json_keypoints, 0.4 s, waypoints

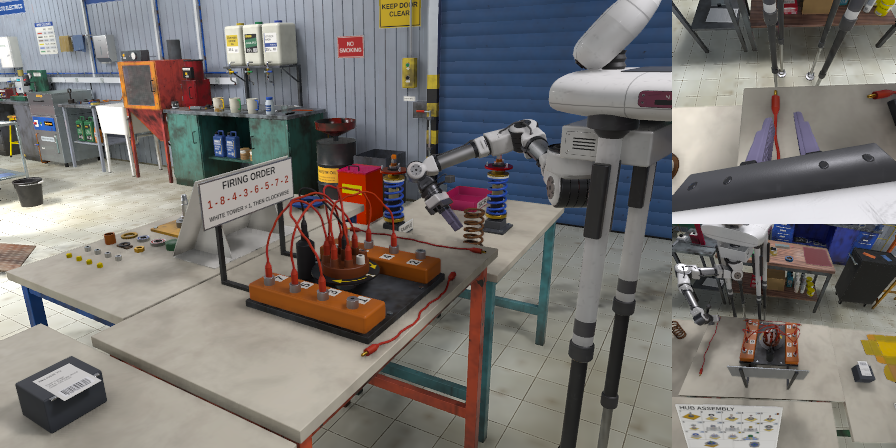R 607 -44 87, -68 -8 -73, -28 95 16, 28. Base. Camera -292 1429 662, 67 -68 -31, -72 -69 -4
{"arm": {"points": [688.2, -34.3, 174.4, 613.2, -66.5, 83.2, 599.8, -21.0, 90.9]}, "base": [0.0, 0.0, 0.000]}

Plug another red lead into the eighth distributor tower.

{"arm": {"points": [670.5, -51.8, 136.9, 583.3, -90.2, 60.1, 574.7, -43.0, 61.3]}, "base": [-0.1, 0.1, 0.000]}
